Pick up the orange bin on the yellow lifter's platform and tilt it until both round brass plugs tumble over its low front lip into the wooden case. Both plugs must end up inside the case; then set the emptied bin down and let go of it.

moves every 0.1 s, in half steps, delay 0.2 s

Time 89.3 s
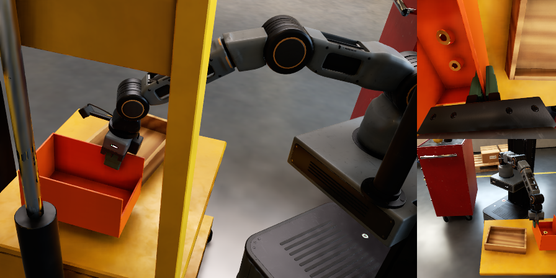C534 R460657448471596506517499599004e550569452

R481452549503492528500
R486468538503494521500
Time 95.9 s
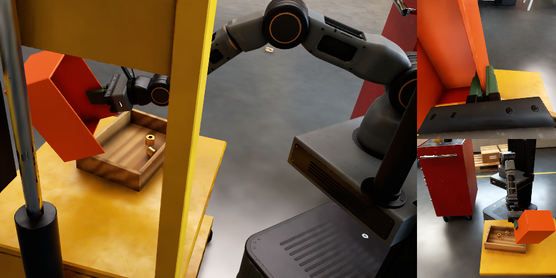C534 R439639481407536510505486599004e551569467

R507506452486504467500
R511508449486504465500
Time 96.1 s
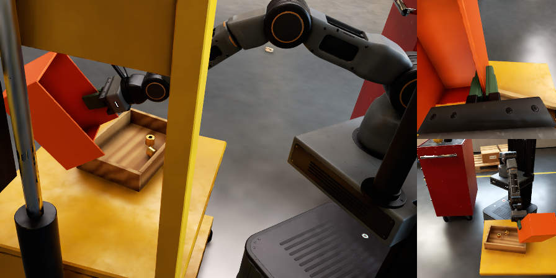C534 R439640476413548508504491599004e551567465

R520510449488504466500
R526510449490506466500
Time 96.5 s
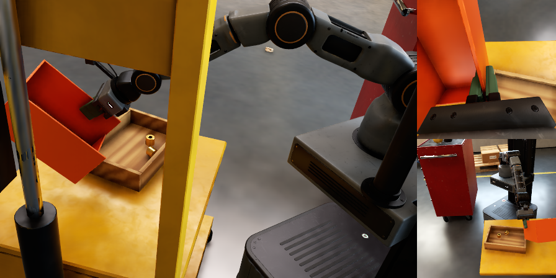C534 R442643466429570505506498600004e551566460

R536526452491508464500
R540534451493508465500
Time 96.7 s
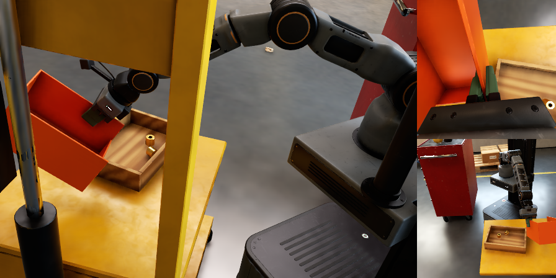C534 R445644461438579505508499600004e551566457

R544550452494510467500
R546560450494510467500
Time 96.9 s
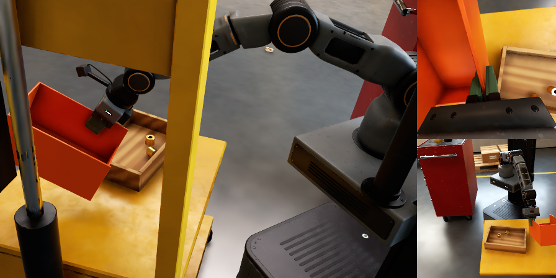C534 R449647456450587505511501599004e550568455

R549576455494510467500
R546580460495508472500
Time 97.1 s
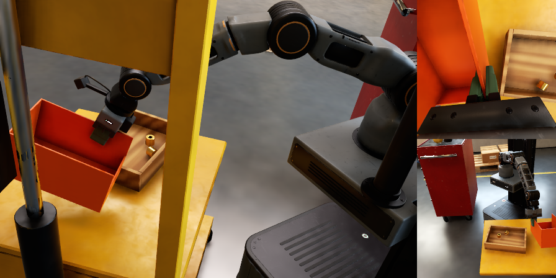C534 R454653450461592505515501599004e549572452

R538572473495506480500
R527552482497504489500
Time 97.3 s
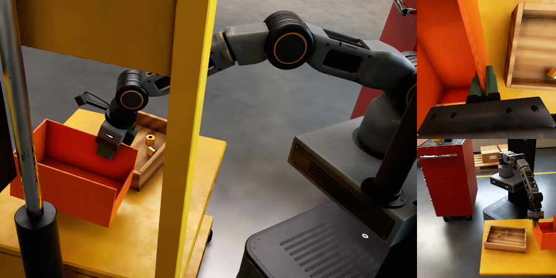C534 R459662446474596505519500598004e548578450

R517532490498504493500
R508518492
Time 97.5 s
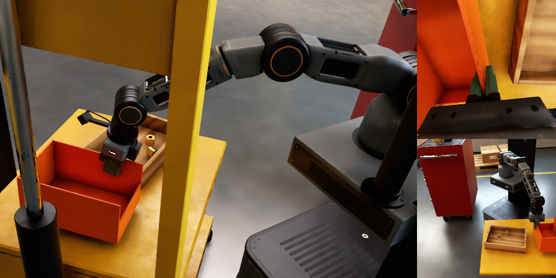C534 R463669443480598504520500598004e548582449

R503506497498500499500
hold
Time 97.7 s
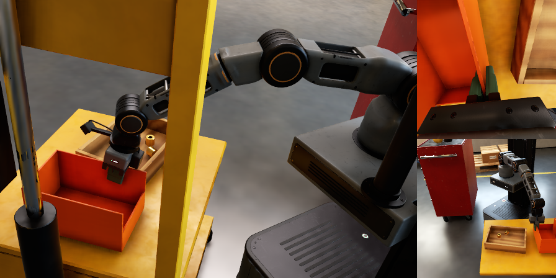C534 R465672442483598503522500598004e548584448

hold
R500504500502500501515
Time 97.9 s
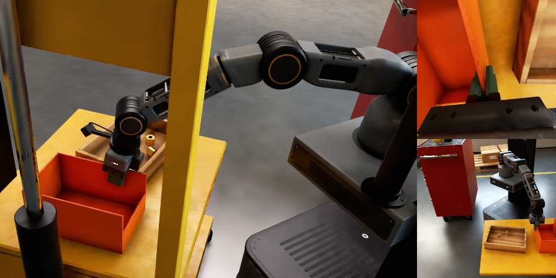C534 R465672442483598503522501598004e548583448

hold
hold
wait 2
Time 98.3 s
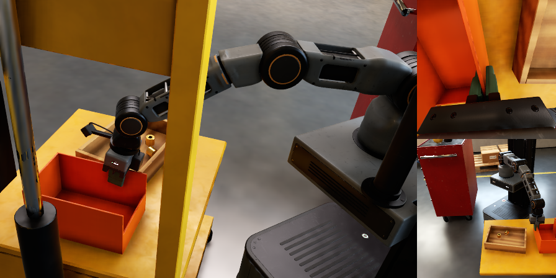C534 R465672442483598503522501598004e548584448

hold
R500496500500500500540
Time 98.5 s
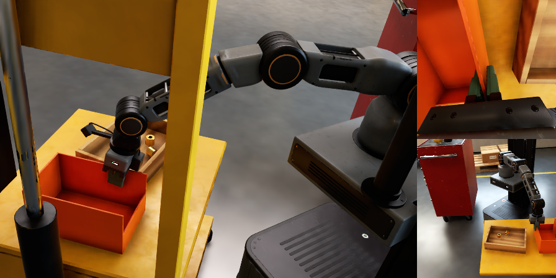C534 R465673442483598503522500598015e548584448

R504478501500500500540
R506456500500500500540
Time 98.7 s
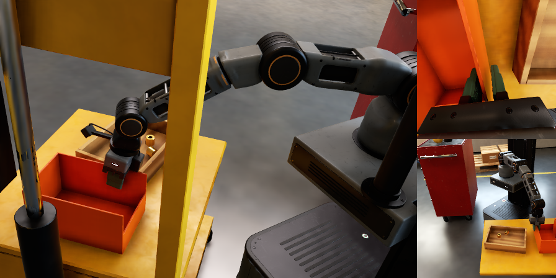C534 R465673442483598504522500598023e548584448

R511428497500500500540
R516410496501500498540
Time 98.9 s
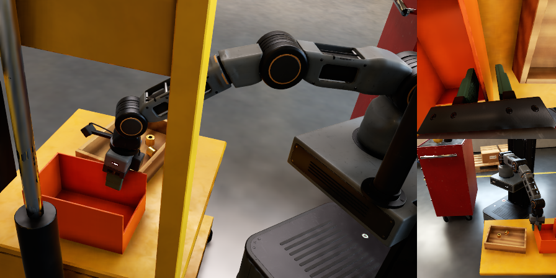C534 R465670442483598504522500598041e548579448

R518402496500500500539
R516408496
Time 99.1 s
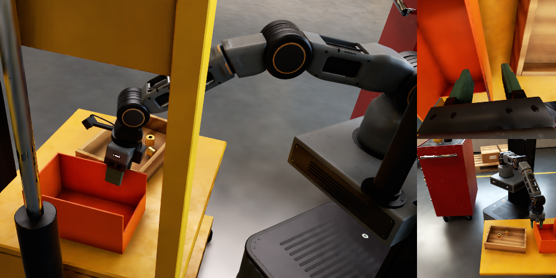C534 R467662441483598504522500598058e550571448

R513426497
R509446498501500498500
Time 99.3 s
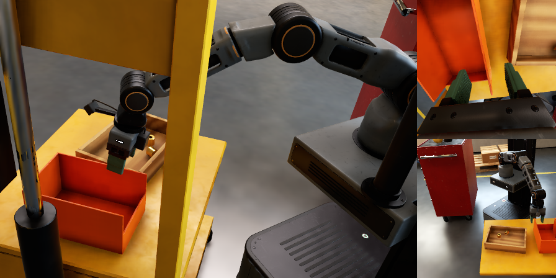C534 R468651441482598504522500598069e553562448

R504474499
R500490500
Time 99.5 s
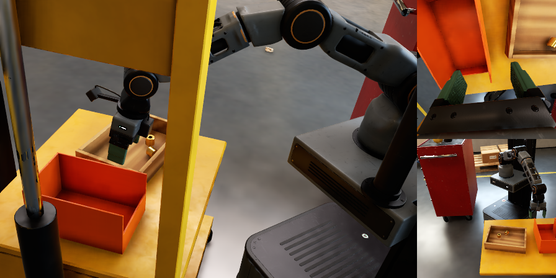C534 R470644441482598504522500598087e555558448

hold
hold
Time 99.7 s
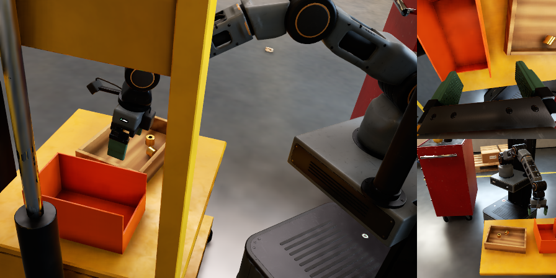C534 R470642440483598504522500598093e555558448

hold
hold
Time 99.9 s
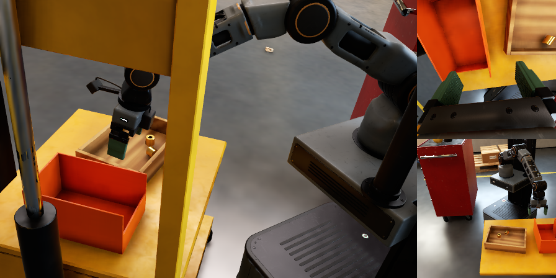C534 R470642440483599504522500598093e555558448

hold
hold
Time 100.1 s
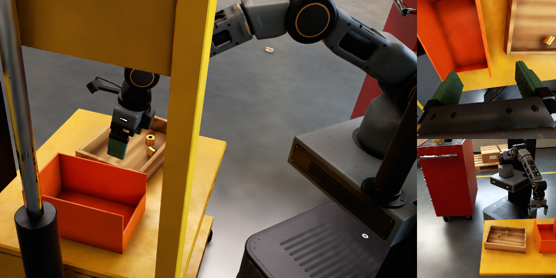C534 R470642440483599504522500598093e555558448

hold
hold
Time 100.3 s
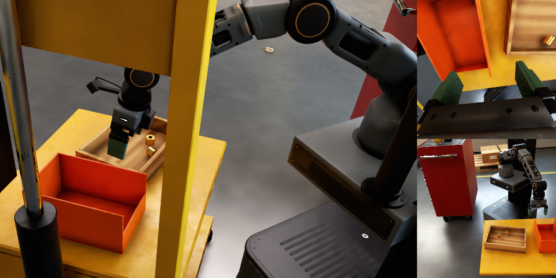C534 R470642440483599504522500598093e555558448

hold
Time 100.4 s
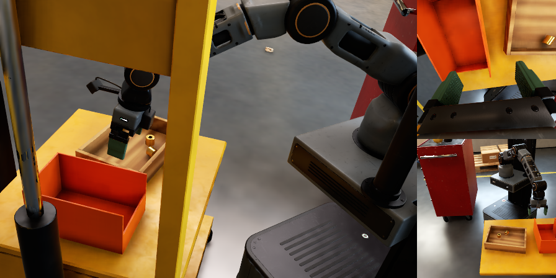C534 R470642440483599504522500598093e555558448

hold
hold
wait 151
done
